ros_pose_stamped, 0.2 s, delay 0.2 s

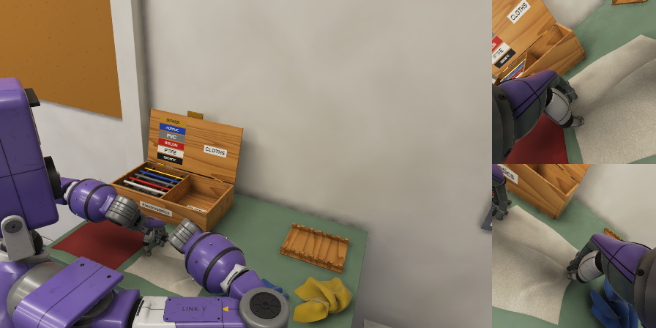R 464 -215 44, 0 0 -100, 100 -9 0, 0, tips 14 38 125, 22 51 126, 4 51 125, -13 47 122. L 487 -14 24, -2 0 -100, -100 6 2, 40, tips 15 -19 125, 21 -74 126, 4 -74 125, -13 -75 121. Base. Camera -201 -588 787, 83 33 -46, 40 -91 6
right_pose: {position: {x: 0.4636, y: -0.2148, z: 0.0442}, orientation: {x: 0.737, y: 0.676, z: -0.002, w: 0.000}}
right_gripper: {position: 0.0000}
right_thumb: {thumb_x: 0.0143, thumb_y: 0.0384, thumb_z: 0.1251}
right_index: {index_x: 0.0219, index_y: 0.0507, index_z: 0.1258}
right_middle: {middle_x: 0.0043, middle_y: 0.0510, middle_z: 0.1252}
right_ring: {ring_x: -0.0127, ring_y: 0.0472, ring_z: 0.1218}
left_pose: {position: {x: 0.4875, y: -0.0144, z: 0.0239}, orientation: {x: 0.686, y: -0.727, z: -0.007, w: 0.006}}
left_gripper: {position: 0.0403}
left_thumb: {thumb_x: 0.0148, thumb_y: -0.0188, thumb_z: 0.1247}
left_index: {index_x: 0.0212, index_y: -0.0742, index_z: 0.1258}
left_middle: {middle_x: 0.0040, middle_y: -0.0740, middle_z: 0.1254}
left_ring: {ring_x: -0.0129, ring_y: -0.0750, ring_z: 0.1213}
base: {forward: 0.0000, left: 0.0000, turn_left: 0.000}

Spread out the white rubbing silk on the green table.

right_thumb: {thumb_x: 0.0157, thumb_y: 0.0533, thumb_z: 0.1201}
right_index: {index_x: 0.0205, index_y: 0.0422, index_z: 0.1226}
right_middle: {middle_x: 0.0045, middle_y: 0.0479, middle_z: 0.1236}
right_ring: {ring_x: -0.0127, ring_y: 0.0474, ring_z: 0.1217}
left_pose: {position: {x: 0.4874, y: -0.0145, z: 0.0192}, orientation: {x: 0.686, y: -0.727, z: -0.007, w: 0.006}}
left_index: {index_x: 0.0213, index_y: -0.0740, index_z: 0.1257}
left_middle: {middle_x: 0.0039, middle_y: -0.0742, middle_z: 0.1250}
left_ring: {ring_x: -0.0128, ring_y: -0.0750, ring_z: 0.1213}
base: {forward: 0.0000, left: -0.0001, turn_left: 0.000}
